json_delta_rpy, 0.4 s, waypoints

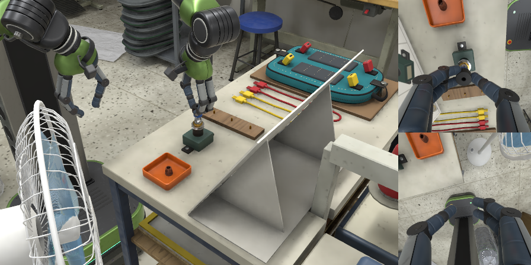R 515 -109 163, 0 0 -100, -7 -100 0, 27, tips 0 -23 145, 12 21 146, -12 21 147. L 635 115 111, 0 0 -100, -99 16 0, 16, tips 0 17 145, 12 -15 145, -12 -16 145. Base. Camera 1241 -461 647, -58 56 -59, 70 72 -1

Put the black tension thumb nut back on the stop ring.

{"right": {"position": {"x": 0.5, "y": 0.4, "z": -0.2}, "thumb": {"thumb_x": 0.0, "thumb_y": 0.2, "thumb_z": -0.1}, "index": {"index_x": 0.0, "index_y": 0.1, "index_z": -0.1}, "middle": {"middle_x": 0.0, "middle_y": -0.3, "middle_z": -0.1}}, "left": {"position": {"x": 0.3, "y": 2.4, "z": -0.8}, "rotation": {"roll": 0.3, "pitch": 0.5, "yaw": -60.3}, "grip": 0.01, "thumb": {"thumb_x": 0.0, "thumb_y": -23.3, "thumb_z": -10.8}, "index": {"index_x": 0.0, "index_y": 17.4, "index_z": -7.3}, "middle": {"middle_x": 0.0, "middle_y": 18.7, "middle_z": -7.9}}, "base": {"forward": 0.0, "left": 0.1, "turn_left": 0.0}}
